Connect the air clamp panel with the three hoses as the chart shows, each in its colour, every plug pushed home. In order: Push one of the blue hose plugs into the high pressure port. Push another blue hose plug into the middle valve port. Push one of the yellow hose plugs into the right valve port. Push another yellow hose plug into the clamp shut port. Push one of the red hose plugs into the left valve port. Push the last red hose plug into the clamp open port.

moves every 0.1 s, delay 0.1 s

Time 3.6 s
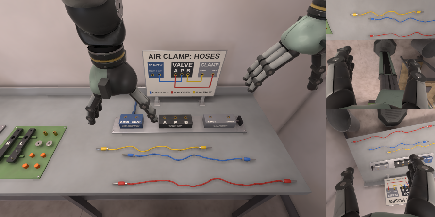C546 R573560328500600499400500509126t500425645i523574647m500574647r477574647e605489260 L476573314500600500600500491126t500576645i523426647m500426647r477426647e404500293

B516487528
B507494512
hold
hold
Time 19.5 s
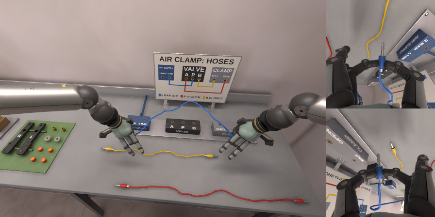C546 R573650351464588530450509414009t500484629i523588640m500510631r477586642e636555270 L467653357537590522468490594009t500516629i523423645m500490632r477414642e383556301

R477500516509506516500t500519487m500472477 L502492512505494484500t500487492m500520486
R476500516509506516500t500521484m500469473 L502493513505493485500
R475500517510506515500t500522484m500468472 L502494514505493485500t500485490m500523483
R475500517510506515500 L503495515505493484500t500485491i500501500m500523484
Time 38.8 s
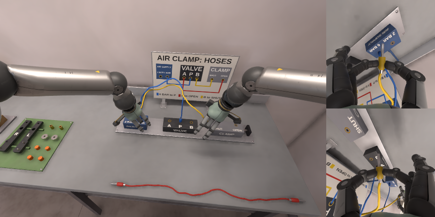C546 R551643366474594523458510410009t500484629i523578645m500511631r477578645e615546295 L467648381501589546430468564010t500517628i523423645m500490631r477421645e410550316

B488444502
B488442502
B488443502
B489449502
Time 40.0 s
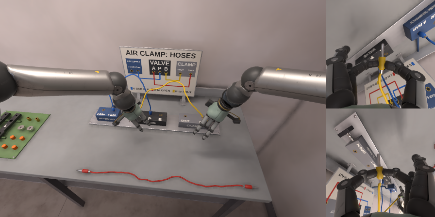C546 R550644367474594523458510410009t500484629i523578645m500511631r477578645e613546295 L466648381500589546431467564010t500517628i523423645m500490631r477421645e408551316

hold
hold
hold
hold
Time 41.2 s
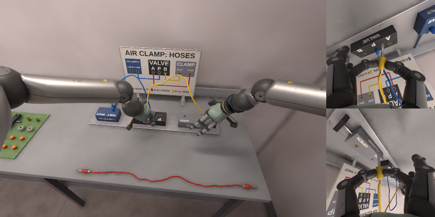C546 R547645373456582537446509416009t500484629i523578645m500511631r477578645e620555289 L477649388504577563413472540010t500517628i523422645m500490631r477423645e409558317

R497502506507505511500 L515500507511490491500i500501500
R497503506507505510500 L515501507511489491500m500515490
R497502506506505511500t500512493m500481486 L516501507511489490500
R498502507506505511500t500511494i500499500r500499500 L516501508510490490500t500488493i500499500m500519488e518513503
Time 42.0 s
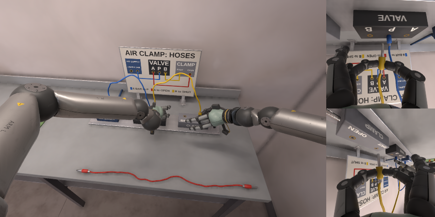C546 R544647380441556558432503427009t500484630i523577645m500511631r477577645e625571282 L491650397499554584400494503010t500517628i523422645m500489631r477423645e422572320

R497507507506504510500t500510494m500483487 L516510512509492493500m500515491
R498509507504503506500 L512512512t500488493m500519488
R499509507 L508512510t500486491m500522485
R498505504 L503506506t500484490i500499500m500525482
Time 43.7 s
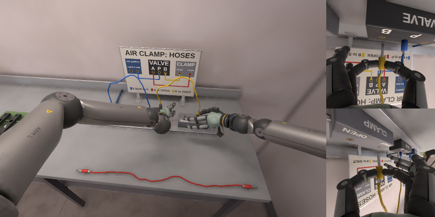C546 R543651384438547563429501430009t500484630i523577645m500511631r477578645e622578282 L497657405496548588400501495010t500517628i523423645m500489631r477423645e434578320

L499507501
L499506499
L499506498
L499507498
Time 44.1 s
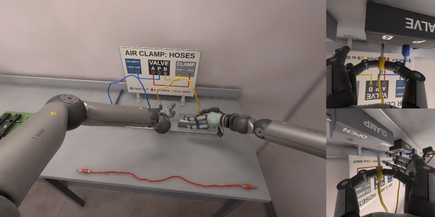C546 R543651384438547563429501430009t500484630i523577645m500511631r477578645e622578282 L497660405496548587400500495010t500517628i523423645m500489631r477423645e435580320

L499508499
L499510499
L499510498
L499508497t500488493i500499500m500519488
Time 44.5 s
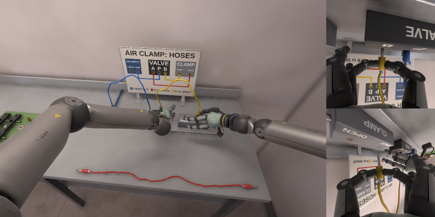C546 R543651384438547563429501430009t500484630i523577645m500511631r477578645e622578282 L497664406496548588400500495010t500517627i523423645m500489631r477423645e437582320

Lt500486491m500522485
Lt500484490m500525482
Lt500482488m500527479
L499503498t500480485m500531474
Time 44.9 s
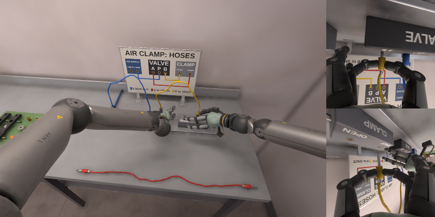C546 R543652384438547563429501430010t500484630i523577645m500511631r477578645e622578283 L497665406496548588400500495010t500517627i523422645m500489631r477423645e437582320

L499509498
L499515498t500480486
L499519497
L499523497t500481488m500532472
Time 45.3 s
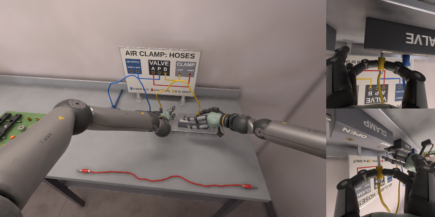C546 R543651385438547563429501430010t500484630i523577645m500511631r477578645e622578283 L497667407496548588400501495010t500516627i523422645m500489631r477423645e439584320

L499516497
R499500500 Le508503499
L498509497
L499503497
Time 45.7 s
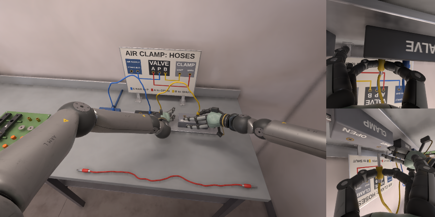C546 R543651385438547563429501430010t500484630i523577645m500511631r477578645e622578284 L497668407496547588400501495010t500516627i523422645m500489631r477423645e440584320

L499499497
L498497497
L498498497
L499501497
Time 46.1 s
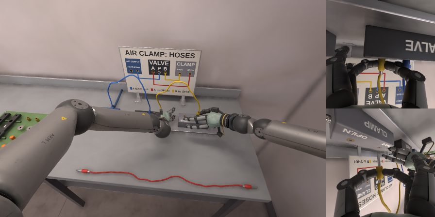C546 R543652384438547563429500430010t500484630i523577645m500511631r477578645e622578282 L497668405496549587400500495009t500516628i523422645m500489631r477423645e439583319

hold
hold
hold
hold
Lt500488493m500522485
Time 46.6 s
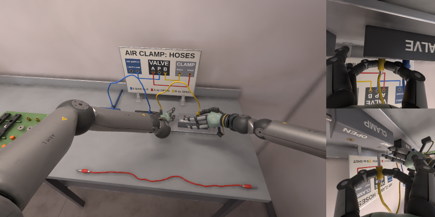C546 R543651384438547563429501430010t500484630i523577645m500511631r477578645e622578282 L497668406496548588400500495009t500516628i523422645m500489631r477423645e439583319

L499500497t500498499m500505498
Lt500501500m500500501
L498500498m500499500
Lt500501500
Lt500501500m500499499
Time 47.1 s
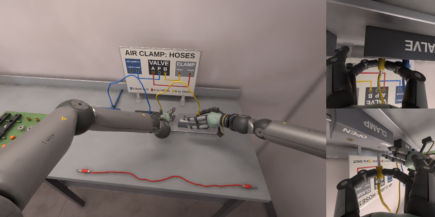C546 R543652384438547563429501430010t500484630i523577645m500511631r477578645e622578282 L497668405496549587400500495013t500518628i523422645m500487632r477423645e439583319

Lt500504500i500498499m500496499r500498499
Lt500509500i500489494m500491498r500489494
Lt500508501i500486492m500489499r500483491
Lt500505501i500482490m500493500
Lt500501501i500486491m500497500r500486490
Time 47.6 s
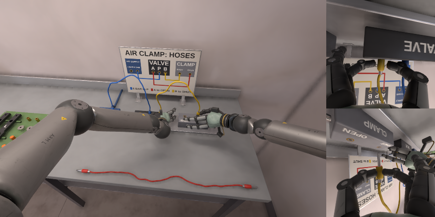C546 R543651384438547563429501430010t500484630i523577645m500511631r477578645e622578282 L497668405496549587400500495028t500524628i523412639m500478631r477411639e439583319

L499498498i500489492r500490492
L500494491i500495496m500501500r500492494
L501490483500500499500t500499500i500495496
L500485473i500494495
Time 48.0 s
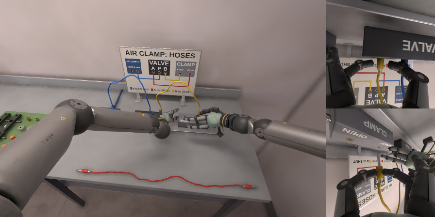C546 R543652384438547563429501430010t500484630i523577645m500511631r477578645e622578282 L497667403496548587400500495030t500525629i523404635m500477631r477398630e436582319

L498481467500501499500i500490492
L492480467500506499500i500489490
L485482470500512500500i500493493
L477487476500515500500i500499499
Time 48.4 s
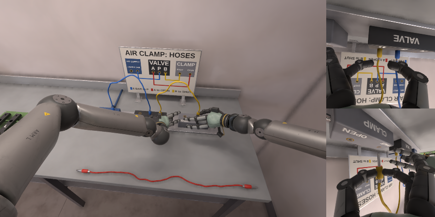C546 R543651384438547563429501430010t500484630i523577645m500511631r477578645e622578282 L494660390502548587400501501029t500524629i523397629m500478631r477398630e424573320

R498499501 L473491481500517500500i500500499e476458501
R493499506 L473493486499517500500i500499499e475468497
R488498513e486501515 L472493487499518500500i500498498e466481490
R482498520e479502520 L473493488500518499500i500498498e456495483
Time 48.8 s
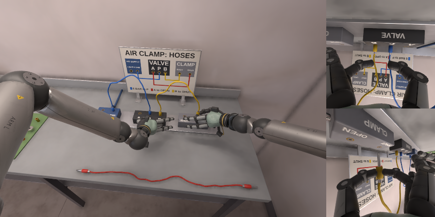C546 R541651386438547563429501429010t500484630i523577645m500511631r477578645e619578285 L484656382523549584404500527029t500524629i523400631m500478631r477398630e412558319

R479498525e474504522 L473493488500518499500i500496497e452502478
R478499525 L472493488501518500500e451504473
R481501522t500511494i500501500m500481486 L473492487501518499500i500497497e455502471
R486506516r500499500 L474493487500517499500i500499499e461501472
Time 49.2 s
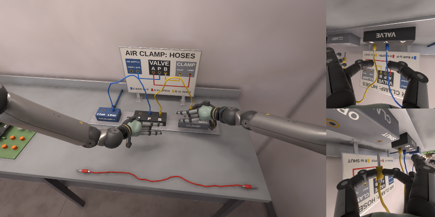C546 R533652397438547563429501429010t500484630i523577645m500511631r477578645e609580293 L474653377545549575414500551028t500524629i523398629m500478631r477398630e391559307

R491508510t500510494m500482487 L477493489500514500500e469500475
R497506504 L486496492500508500500
hold
L501499499
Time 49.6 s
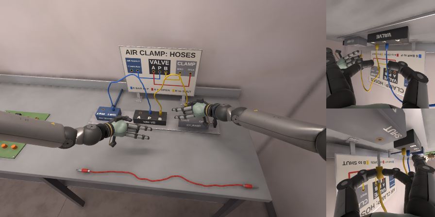C546 R529653401438547563429501429009t500484630i523578645m500511631r477577645e606582296 L466650373557548567424501564028t500524629i523397629m500478631r477398630e383557300

hold
hold
hold
R500498498
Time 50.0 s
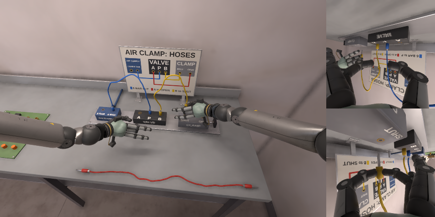C546 R529654401438547563429501429009t500484630i523578645m500511631r477577645e605582296 L466650373557548567424501564028t500524629i523397629m500478631r477398630e382558299

L501499498
hold
R501499499500500501500
hold
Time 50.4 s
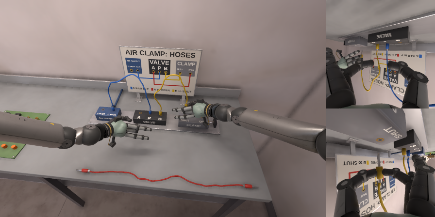C546 R529653401438547563429501429009t500484630i523578645m500511631r477577645e605582296 L466650373557548567424501564028t500524629i523397629m500478631r477398630e382558300

R500499498
hold
hold
R501503496
R501506493501500501500
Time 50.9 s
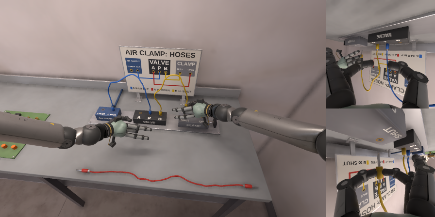C546 R529653401438547563429500429009t500484630i523578645m500511631r477577645e606582295 L466650373557548567424501564028t500524629i523397629m500478631r477398630e382558300

R502508492
R502507493501500501500
R501508495
R500509498
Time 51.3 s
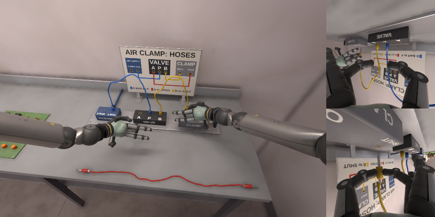C546 R530657399437545563429500430009t500484630i523578645m500511631r477577645e606585294 L466650373557548567424501564028t500524629i523397629m500478631r477398630e382558300

R499507499
R500507499
R501508499
R501509498
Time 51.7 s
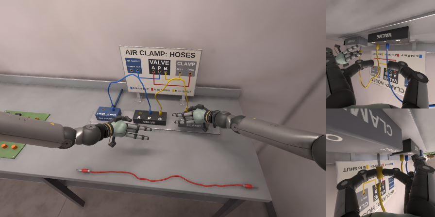C546 R530661399437545563429500429009t500484630i523578645m500511631r477577645e604588294 L466650373557548567424501564028t500524629i523397629m500478631r477398630e382558300

R500510498
R501510498
R501509498t500513493m500479485r500501500
Rt500515491m500477481
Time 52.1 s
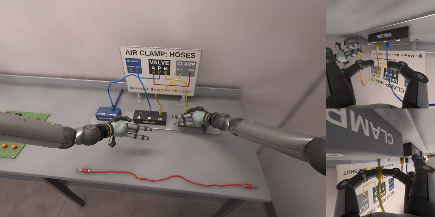C546 R530664399437544564429500429010t500483630i523578645m500510631r477577645e602590295 L466650373557548567424501564028t500524629i523397629m500478631r477398630e383558300

Rt500517489m500474478 L501499500
Rt500519487m500472475
R501503497t500522485m500469471
R501509497e491503502
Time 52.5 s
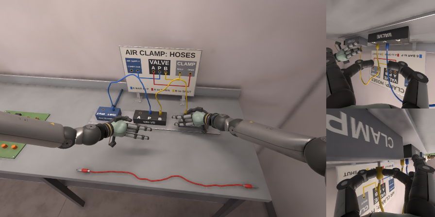C546 R530665399437545564429500429010t500483630i523578645m500511631r477578645e602590294 L466650373557548567424501564028t500524629i523397629m500478631r477398630e383558300

R502515497t500523484m500468470
R502520497
R502524496t500523483m500468473
R502520496
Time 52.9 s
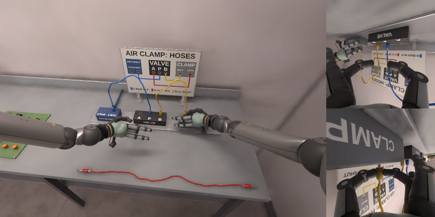C546 R530669400437544564429501429009t500484630i523578645m500511630r477578645e599593296 L466651374557548567424501564028t500524629i523397629m500478631r477398630e383558301

hold
R502506497
R502501497
R502497497
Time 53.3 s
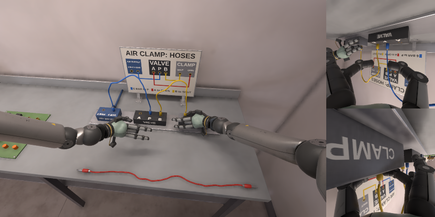C546 R530669400437544564429501429009t500484630i523578645m500511630r477578645e599593295 L466651374557548567424501564028t500524629i523397629m500478631r477398630e383558301

R501495497
R501497497
R501499498
hold
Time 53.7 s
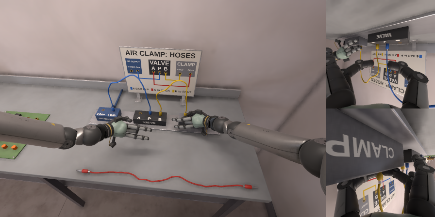C546 R530669398437545563429500429009t500484631i523578645m500510631r477578645e600592294 L466651373557549567424501564028t500524629i523397629m500478631r477398630e383558299

R501500498
hold
Rt500522483i500499500m500469473r500499500
Rt500517488m500476482
R501499498t500506497i500501500m500490495r500501500
Rt500499500i500501500m500499500r500501500
Rm500501500
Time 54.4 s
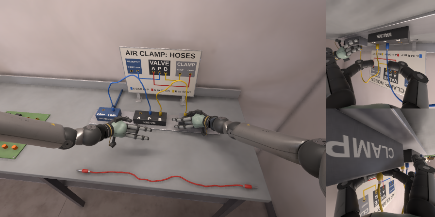C546 R530669399437545563429500429009t500483631i523578645m500510631r477578645e600592294 L466651373557548567424501564028t500524629i523397629m500478631r477398630e383558300

Rt500499500
Rt500498500m500502500
Rt500496500m500504500
Rt500495500
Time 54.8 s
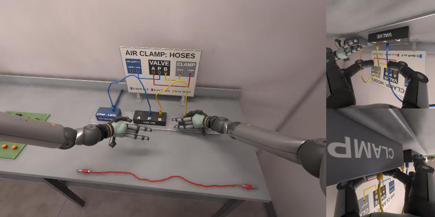C546 R530669399437545563429500429013t500482630i523578645m500512632r477578645e600592294 L466651373557548567424501564028t500524629i523397629m500478631r477398630e383558300

hold
Rt500498500
Rt500499500i500501499m500502500r500501499
Rt500498499i500512493m500505499r500512493
Rt500496499i500517490m500508499r500515491
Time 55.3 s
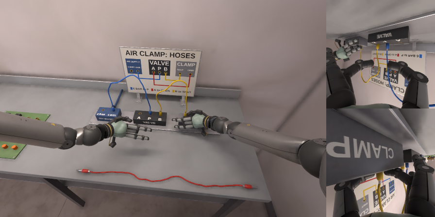C546 R530669399437545563429500429020t500478630i523579645m500515632r477578645e600592294 L466651373557548567424501564028t500524629i523397629m500478631r477398630e383558300

Rt500498499i500516490r500517490
Ri500512491m500504500r500514490
Ri500509493r500510493
R502498498i500507495r500506495 L499499498500501501500
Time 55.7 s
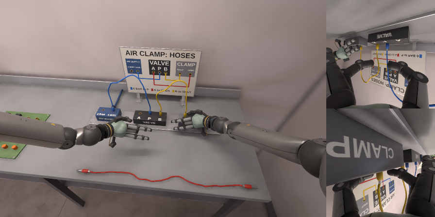C546 R530669399437545563429500429029t500476629i523596634m500522631r477597633e600592294 L466651373557548567424501564028t500524629i523397629m500478631r477398630e383558300

R507494492 L494500493498503504500e494499495
R513489486 L489501488496504508500e487496487
R519484478500500499500i500500499r500501499 L486501484495506511500e486493486
R522480474499499497500 L484501483494507512500e489491489
